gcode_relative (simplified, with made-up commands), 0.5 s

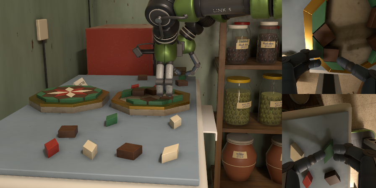R 403 -359 26, 0 0 -100, -100 4 0, 15, tips 0 -16 129, 12 16 131, -12 16 131. L 438 44 54, 0 0 -100, 0 -100 0, 31, tips 0 24 129, 12 -23 131, -12 -23 131. Base. Camera 373 928 273, 14 -96 -24, -99 -14 -2

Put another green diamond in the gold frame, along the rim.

T1 G91 G1 X0.5 Y12.5 Z30.8 A0.1 B0.1 C3.9 S0.0
T1 M100 (thumb) 0.0 2.9 -1.2
T1 M100 (index) 0.0 -3.6 -0.9
T1 M100 (middle) 0.0 -2.3 -0.9
T2 G91 G1 X25.2 Y67.8 Z8.2 A0.3 B0.2 C-8.7 S32.6
